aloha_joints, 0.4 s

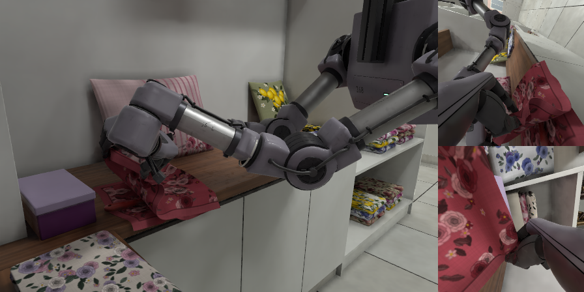R joints 43 -15 67 -14 -50 -45, 764 -160 109, 52 -41 -75, 75 64 18, 0, tips 14 43 124, 21 55 125, 5 45 63, -12 43 56, -28 40 51. L joints 49 -8 67 59 -106 -115, 625 5 111, 37 -55 -74, 69 70 -18, 2, tips 14 -25 123, 20 -40 122, 5 -45 63, -12 -43 55, -28 -40 51. Torso joints 342. Base. Camera 548 729 376, -11 -96 -27, -99 11 1
[0.860, -0.140, 1.176, 1.033, -1.853, -2.014, 0.02, 0.014, -0.025, 0.123, 0.020, -0.040, 0.122, 0.005, -0.045, 0.063, -0.012, -0.043, 0.055, -0.028, -0.040, 0.051, 0.747, -0.264, 1.178, -0.252, -0.878, -0.777, 0.00, 0.014, 0.043, 0.124, 0.021, 0.055, 0.125, 0.005, 0.045, 0.063, -0.012, 0.043, 0.056, -0.028, 0.040, 0.051, 0.342, 0.000, 0.000, 0.000]

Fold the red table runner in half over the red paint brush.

[0.855, -0.141, 1.185, 1.033, -1.855, -2.010, 0.00, 0.016, -0.030, 0.123, 0.020, -0.038, 0.121, 0.005, -0.044, 0.063, -0.012, -0.043, 0.056, -0.027, -0.040, 0.051, 0.744, -0.263, 1.183, -0.250, -0.880, -0.779, 0.00, 0.016, 0.053, 0.120, 0.020, 0.046, 0.121, 0.005, 0.045, 0.063, -0.012, 0.043, 0.056, -0.028, 0.040, 0.051, 0.342, -0.023, -0.019, 0.000]
